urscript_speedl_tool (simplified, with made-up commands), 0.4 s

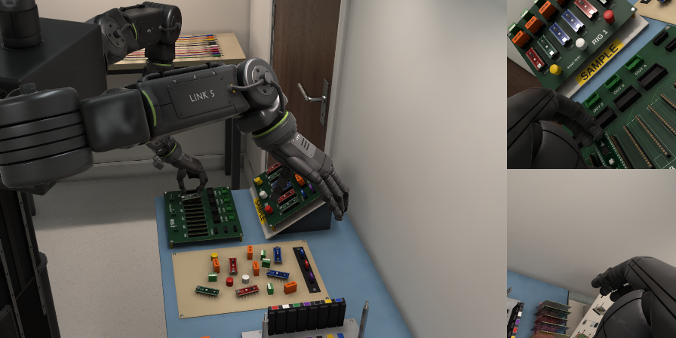R 96 517 727, 0 100 0, 97 0 -24, 81, tips 13 -10 103, 18 89 104, 3 90 105, -11 90 102, -24 88 86. L -145 956 1388, 0 100 0, -98 0 -19, 28, tips 12 -19 105, 20 -59 106, 5 -59 105, -8 -34 55, -18 -32 50. Base. Camera 1020, 2 54 84, 100 -3 0

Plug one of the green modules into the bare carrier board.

right: speedl(in_tool([0.000, 0.000, 0.000, 0.00, 0.00, 0.00]), a=5)
right: rq_move(0)
right: set_thumb([0.000, 0.000, 0.000])
right: set_index([0.000, 0.000, 0.000])
right: set_middle([0.000, 0.000, 0.000])
right: set_ring([0.000, 0.000, 0.000])
right: set_little([0.000, 0.000, 0.000])
left: speedl(in_tool([0.001, 0.000, 0.015, 0.00, 0.00, 0.00]), a=5)
left: rq_move(210)
left: set_thumb([0.000, -0.019, 0.000])
left: set_index([0.000, 0.018, 0.000])
left: set_middle([0.000, 0.015, 0.000])
left: set_ring([0.000, 0.000, 0.000])
left: set_little([0.000, 0.000, 0.000])
set_base([0.000, 0.000, 0.000])
